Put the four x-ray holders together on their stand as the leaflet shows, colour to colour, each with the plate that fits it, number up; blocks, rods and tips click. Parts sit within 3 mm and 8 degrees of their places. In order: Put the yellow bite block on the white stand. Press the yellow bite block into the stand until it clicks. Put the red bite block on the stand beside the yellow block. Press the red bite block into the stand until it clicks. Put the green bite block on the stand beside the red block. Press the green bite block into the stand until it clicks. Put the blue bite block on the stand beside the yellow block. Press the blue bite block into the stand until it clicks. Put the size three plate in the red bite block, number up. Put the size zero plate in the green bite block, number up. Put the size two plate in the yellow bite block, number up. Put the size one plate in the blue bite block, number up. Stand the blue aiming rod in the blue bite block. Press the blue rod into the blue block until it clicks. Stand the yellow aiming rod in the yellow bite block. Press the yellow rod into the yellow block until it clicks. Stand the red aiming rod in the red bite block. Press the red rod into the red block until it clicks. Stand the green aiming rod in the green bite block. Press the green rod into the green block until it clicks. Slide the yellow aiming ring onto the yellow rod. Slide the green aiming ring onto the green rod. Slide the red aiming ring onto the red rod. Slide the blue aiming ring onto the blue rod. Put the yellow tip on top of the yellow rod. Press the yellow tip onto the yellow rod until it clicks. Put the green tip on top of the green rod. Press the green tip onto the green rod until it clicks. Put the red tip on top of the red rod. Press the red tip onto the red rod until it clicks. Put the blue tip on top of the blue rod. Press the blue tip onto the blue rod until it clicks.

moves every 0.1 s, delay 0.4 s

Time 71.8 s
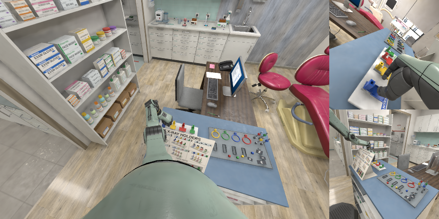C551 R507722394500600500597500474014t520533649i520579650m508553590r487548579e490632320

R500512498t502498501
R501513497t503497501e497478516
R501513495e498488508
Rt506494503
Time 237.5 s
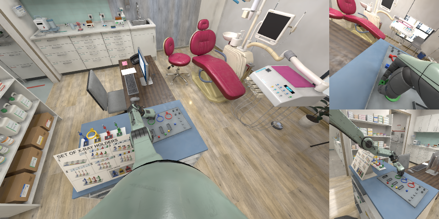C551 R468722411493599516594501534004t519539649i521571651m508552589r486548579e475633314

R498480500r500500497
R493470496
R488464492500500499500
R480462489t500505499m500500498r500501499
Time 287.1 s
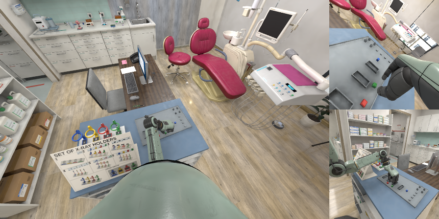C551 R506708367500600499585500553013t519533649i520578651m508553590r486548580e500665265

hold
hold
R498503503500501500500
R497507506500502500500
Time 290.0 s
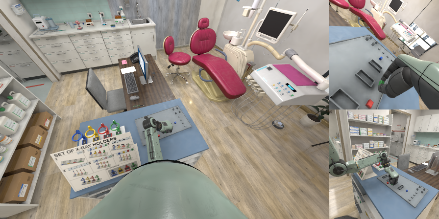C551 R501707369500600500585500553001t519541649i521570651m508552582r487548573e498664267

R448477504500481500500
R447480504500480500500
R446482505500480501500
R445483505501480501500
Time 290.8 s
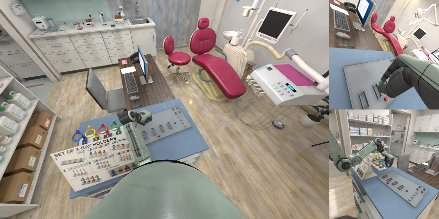C551 R459683372501600502545498589002t519541649i521569651m508553578r486550569e487661274

R444493504501479501500
R445494505501479501500
R449497505501480502500
R455501504500483502500
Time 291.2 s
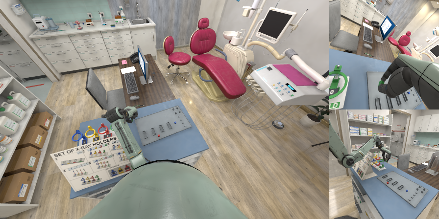C551 R435677374501600503515497599002t519541649i521569651m508553578r486550569e479657280

R470506503500489501500
R484508502501494501500
R494506500
R499502500500499502500
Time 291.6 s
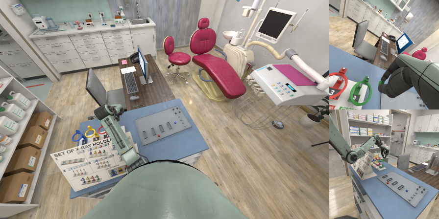C551 R412676376500600503484497599002t519541649i521569651m508553578r486550569e471653284

hold
hold
R500503500500500501500t501508498i502491497
R500506500501500502500t501512497i502488496m500500499r500501499
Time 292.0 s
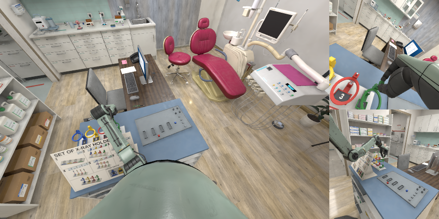C551 R405678376499600504476496597002t519541649i521569651m508553578r486550569e470652285

R500506500m500500498
R501505500r500501499
R501505500t501512496
R500506500
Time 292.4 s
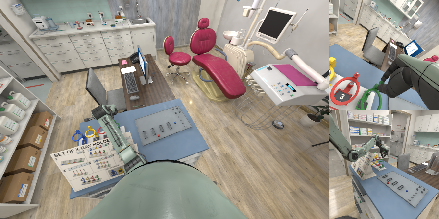C551 R405679376497600504476496597001t519541649i522569651m508553578r486550569e471653284

R500507500
R501507500
hold
hold
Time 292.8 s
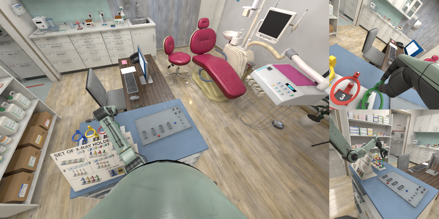C551 R405681377496600504476495597001t519541649i522569650m508554576r486552568e472653284

hold
Rt501506499i501494498
R500503500t500501500i500499500
Rt500499500i500501500
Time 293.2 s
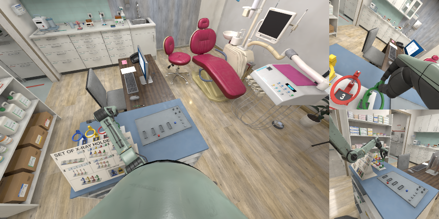C551 R405682377496600505476495597001t519541648i522569650m508554576r486552568e472654284

R500502501
R500500501t500499500i500501500
R500497500i500501500
R500492500500503500500t500496500i499505500m500500501r500500501
R500488500500506500500t501494499i499506499m500499506r500498505
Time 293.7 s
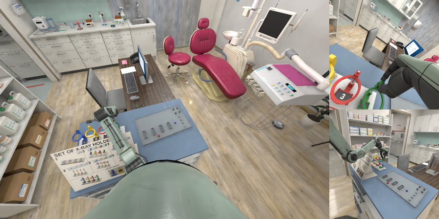C551 R405682376496600504476495597003t519540649i522570651m508553576r486552568e472654283

R500489500500507500500t501496500m500499505r500499506
R500492500500506500500t501499500m500499509r500499506
R500495500500504500500t500502500r500499506
Rt500502500m500500506r500498505
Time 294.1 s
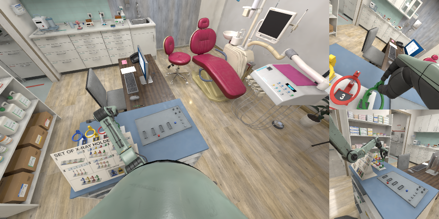C551 R405680377496600504479495598007t518537649i521573651m508553577r486551569e471653284

hold
Rm500501502
Rt500501500r500500501
Rt500505500i500496500
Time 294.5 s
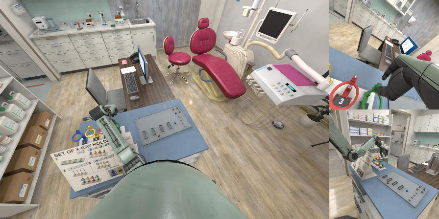C551 R405677376496600505487495599010t519535648i521577650m508552587r487549577e470652284

hold
Rt500504500i500496500
Rt500504500i501496500
Rt500504500i501496500
Rt500504500i501496500
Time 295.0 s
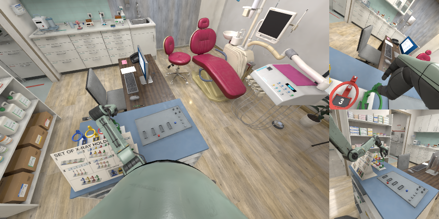C551 R405677376496600505487495599007t519538649i521575650m508553589r486548580e469652284

Rt500504500i500496500
Rt500504500i500496500
Rt500504500i500496500
Rt500504500i501496500
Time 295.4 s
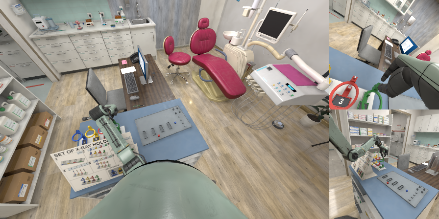C551 R405677376496600505486495599000t520543649i522570650m508553589r486548580e469652284

Rt500501500i500499500
Rt500505498i501495498m500500498r500500498
Rt500507498i501493498m500500496r500500496
Rt500504499i501496499
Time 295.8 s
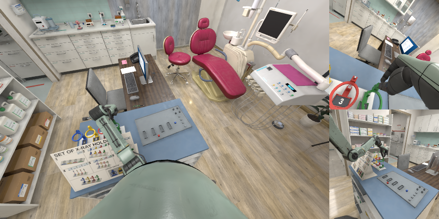C551 R405677376496600505486495599000t520548649i522566650m508553589r486548580e469652284

Rm500500496r500500496
R500501499499500499500m500500496r500501497
R500503498i500496499
R500504499
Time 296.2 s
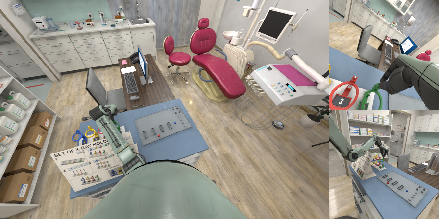C551 R405677376496600505486495599000t520549649i522564650m508553586r486548577e469652284

R500505499
R500504499500501500500t500506498i501494498
R500505499500502500500t500507498i501493498m500500499r500501498
R500507500t501507498m500500497r500501497
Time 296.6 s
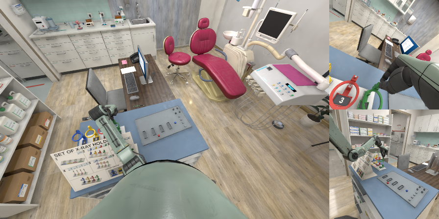C551 R405678376497600504486496599000t520549649i522564650m508553582r486549573e469652284

R501508500499501499500
R501509500r500501498
R501510499m500501499
R500507499500500500500
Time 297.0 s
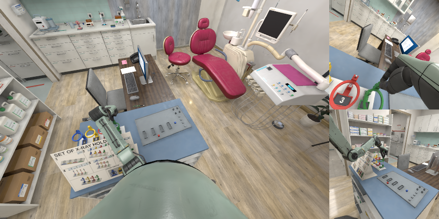C551 R405679376497600504488495599000t519549649i522564650m508553581r486550572e469652284

Rm500500499
hold
R501506500
R501505500
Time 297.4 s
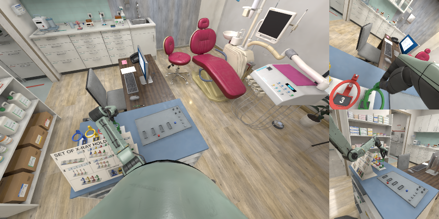C551 R405680376497600504489496599000t519549649i522564650m508553579r486551570e469652284

R500497499t500501499i500499499m500500503r500499502
R502489499t500491500i499508500m500500507r500498506
R513485498t500485500i498515500m500498509r500499507
R526486497500499500500t500486500m500499508r500499507
R540491494499498499500r500499505
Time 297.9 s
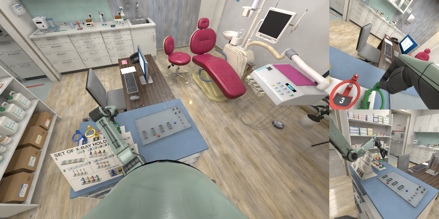C551 R405680376497600504489496599000t519549649i522564651m508553578r486551570e469652284

R549496493499497499500
R552501493499497499500
R552504492498497499500
R552506492498497499500
